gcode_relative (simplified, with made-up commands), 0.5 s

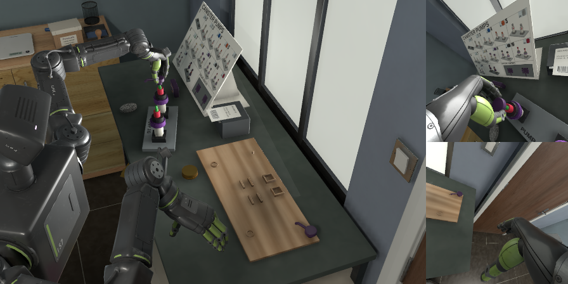R 426 -2 281, 0 0 -100, 100 0 0, 96, tips 15 -12 123, 21 106 124, 4 106 125, -13 107 122, -28 104 102. L 152 765 192, -1 -2 -100, -30 -96 2, 28, tips 15 -24 124, 21 -67 126, 3 -68 126, -13 -61 122, -27 -63 109. Base. Camera 565 -705 1183, -11 75 -65, 99 15 0

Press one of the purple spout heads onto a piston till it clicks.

T1 G91 G1 X-0.3 Y-0.2 Z0.1
T2 G91 G1 X-0.1 Y0.0 Z-5.4 A0.0 B0.0 C0.0 S13.2
